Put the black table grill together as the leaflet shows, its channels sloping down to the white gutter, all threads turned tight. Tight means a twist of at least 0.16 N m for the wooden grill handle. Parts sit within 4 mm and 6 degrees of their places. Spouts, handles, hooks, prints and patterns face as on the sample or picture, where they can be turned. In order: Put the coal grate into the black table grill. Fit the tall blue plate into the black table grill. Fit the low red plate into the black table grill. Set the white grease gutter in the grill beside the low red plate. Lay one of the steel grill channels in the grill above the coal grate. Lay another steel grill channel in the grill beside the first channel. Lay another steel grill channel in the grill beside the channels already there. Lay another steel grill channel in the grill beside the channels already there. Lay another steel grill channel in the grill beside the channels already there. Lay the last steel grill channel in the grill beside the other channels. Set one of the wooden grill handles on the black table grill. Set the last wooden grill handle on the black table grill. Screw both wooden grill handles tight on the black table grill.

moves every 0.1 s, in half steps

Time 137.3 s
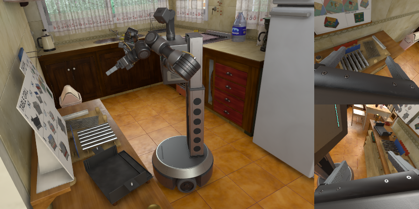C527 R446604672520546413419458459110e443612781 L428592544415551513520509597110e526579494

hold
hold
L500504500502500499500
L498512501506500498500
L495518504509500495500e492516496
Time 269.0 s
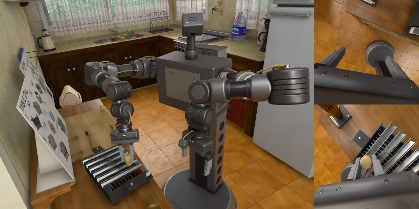C527 R455656427501595468400501501028e419580501 L522648409493600499445497584110e581563388

R522520400500510503500
R513522419500508503500
R506520442500506503500
R500512470
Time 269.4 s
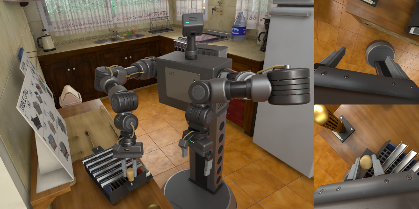C527 R458660411497595468400500507028e433584488 L522648409493600499445497584110e581563388

hold
hold
hold
R501510502499500498500
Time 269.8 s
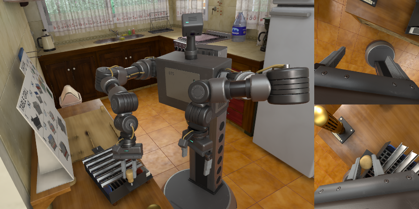C527 R458660411497595468400500507028e434584487 L522648409493600499445497584110e581563388

R501522502
R500526503
R498520501
R500510500
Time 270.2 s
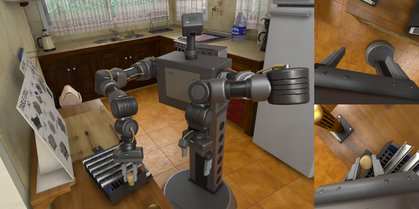C527 R458665411498594467400500507028e433587487 L522648409493600499445497584110e581563388

R500504500
hold
hold
R500498500500500500515
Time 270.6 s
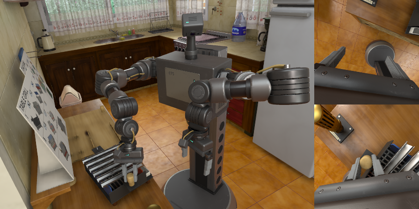C527 R458665411498594467400500507028e433588487 L522648409493600499445497584110e581563388

hold
hold
hold
R500496500
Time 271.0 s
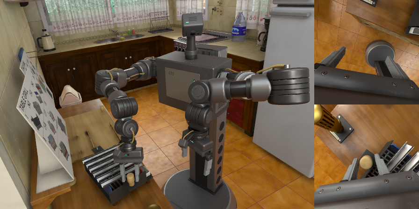C527 R458665411498595467400500507043e433588487 L522648409493600499445497584110e581563388

R500480500
R500460503500500500506
R498444507e499458508
R494440515502500499500e494454515
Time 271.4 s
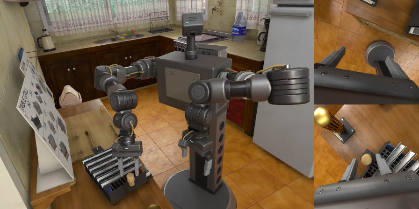C527 R458656412498594467400500507049e433582488 L522648409493600499445497584110e581563388

R484438538e471450535
R473442566502500496500e450444556
R464462591e432454572
R458484606e425476580
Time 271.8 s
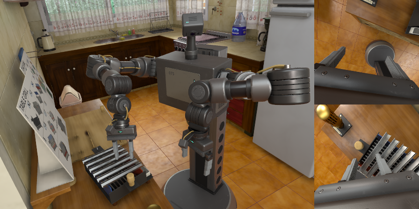C527 R452647427500595468400502507049e424572499 L522648409493600499445497584110e581563388

R457502609
R458510606
R458514606503498498500
R458516606
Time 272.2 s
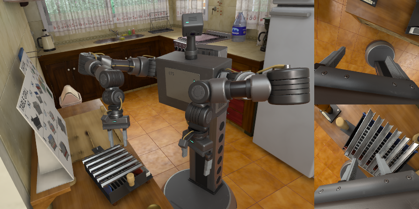C527 R443648449501595468400503506049e409572517 L522648409493600499445497584110e581563388

R459518607
R457518609
R458518606e455512605
R458518606500500497500e463514612
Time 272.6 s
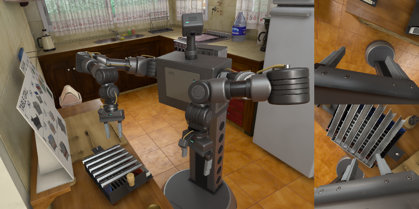C527 R434652471501595468400503506049e398575538 L522648409493600499445497584110e581563388

R459516605
R458516606502500499500
R459518605
R459518605
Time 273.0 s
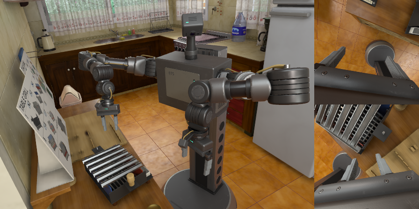C527 R425655493502595468400504506049e392580563 L522648409493600499445497584110e581563388

R459518605
R461518606e513526631
R462518605502498499500
R461516603
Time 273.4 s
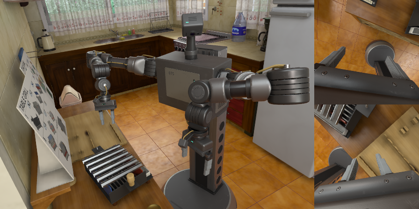C527 R416659516503595469400505505049e394587591 L522648409493600499445497584110e581563388

R462516605500500500500
R463516606
R465516605
R465516605
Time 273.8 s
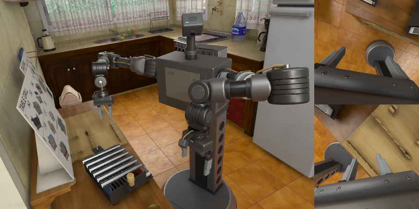C527 R408663538503595468400505505049e406595617 L522648409493600499445497584110e581563388

R463516606501500502500
R463516606500500503500
R466516607
R466516607500502503500e575508568
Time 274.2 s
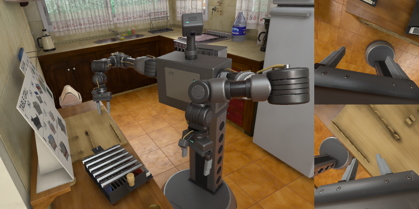C527 R401666561502595468400504505049e422602637 L522648409493600499445497584110e581563388

R468514606e571484556 Le502500499
R466514607e564468547
R465516605500500503500e558458536
R463516606e548458526
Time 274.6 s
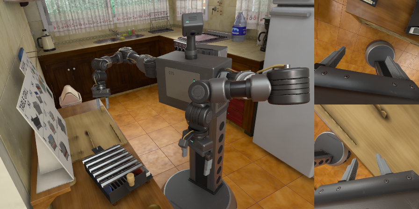C527 R393669583500594467400502506049e436597647 L522648409493600499445497584110e581563388

R465516608e537472519
R465516608501500502500e529486518
R466518607e520492513
R468520600501500502500
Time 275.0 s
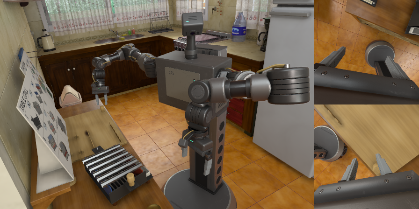C527 R386673606499594467400502506049e442592650 L522648409493600499445497584110e581563388

R475518582
R480512559
R490508530501502502500
R497502510
